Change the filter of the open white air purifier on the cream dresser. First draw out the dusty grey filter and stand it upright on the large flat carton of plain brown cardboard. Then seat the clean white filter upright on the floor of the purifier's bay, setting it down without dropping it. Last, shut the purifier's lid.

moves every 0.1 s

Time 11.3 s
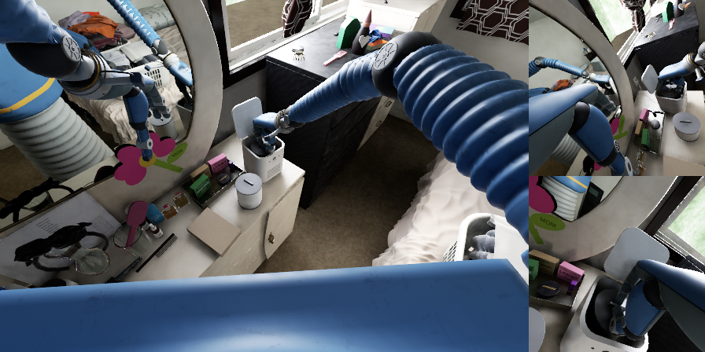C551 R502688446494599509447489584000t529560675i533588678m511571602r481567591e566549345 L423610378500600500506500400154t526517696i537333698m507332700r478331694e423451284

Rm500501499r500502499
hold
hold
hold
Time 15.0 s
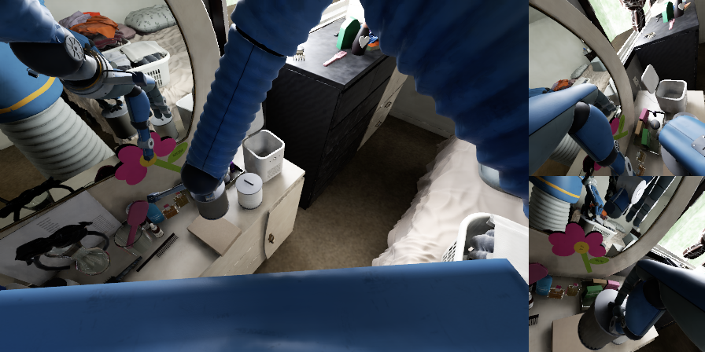C551 R454661362499599511479489597000t529560675i533588678m511572601r481569590e524507326 L423610378500600500506500400154t526517696i537333698m507332700r478331694e424451286

R487551474499503501500e519589536
R492553482e522592531
R495554489e525589525
R498547493e526580520
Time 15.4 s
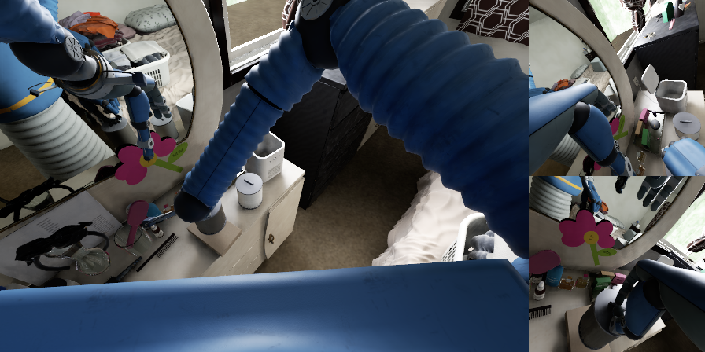C551 R450677355500599511481490598000t529560675i533588678m511572601r481569590e529533336 L423610378500600500506500400154t526517696i537333698m507332700r478331694e424451285

R501537496e526567514
R501523498e521549509
Re516528506
hold
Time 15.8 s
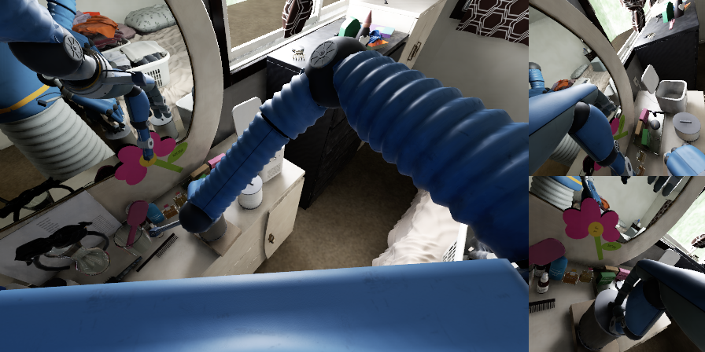C551 R450687355499599510481490598000t529560675i533588678m511572601r481569590e535550339 L423609378500600500506500400154t526517696i537333698m507332700r478331694e424451285

Rt502510496
hold
R501498499500500501500
hold
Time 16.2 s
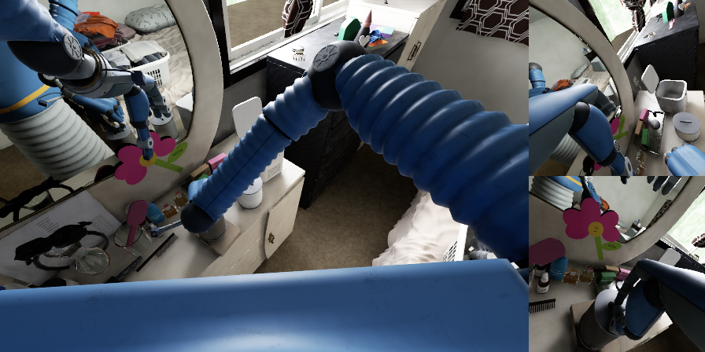C551 R450687355498599510481489598000t529560675i533588678m511572601r481569590e536551339 L423609378500600500506500400154t526517696i537333698m507332700r478331694e424451285

R502500500
R503502500e507510502
R503504501e508514502
R503505500e510520502
